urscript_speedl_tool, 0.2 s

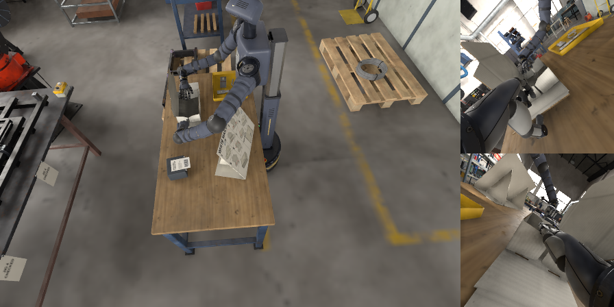R -380 1275 1298, 18 85 -49, 8 -51 -85, 27, tips 51 105 74, 27 141 100, 4 153 102, -18 145 97, -40 123 85. L -348 1220 950, -1 93 37, 2 37 -93, 25, tips 16 -19 106, 17 -74 108, 6 -44 74, -10 -41 66, -21 -39 59. Base. Camera 1280, -5 85 52, 100 6 0

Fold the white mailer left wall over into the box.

speedl(in_tool([0.000, 0.000, 0.000, 0.00, 0.00, 0.00]), a=5) # right
rq_move(176) # right
set_thumb([0.000, 0.000, 0.000]) # right
set_index([0.000, 0.000, 0.000]) # right
set_middle([0.000, 0.000, 0.000]) # right
set_ring([0.000, 0.000, 0.000]) # right
set_little([0.000, 0.000, 0.000]) # right
speedl(in_tool([-0.007, -0.085, -0.079, 0.37, 0.00, 0.04]), a=5) # left
rq_move(194) # left
set_thumb([0.000, 0.000, 0.000]) # left
set_index([0.000, 0.000, 0.000]) # left
set_middle([0.000, 0.000, 0.000]) # left
set_ring([0.000, 0.000, 0.000]) # left
set_little([0.000, 0.000, 0.000]) # left
set_base([0.000, 0.000, 0.00])
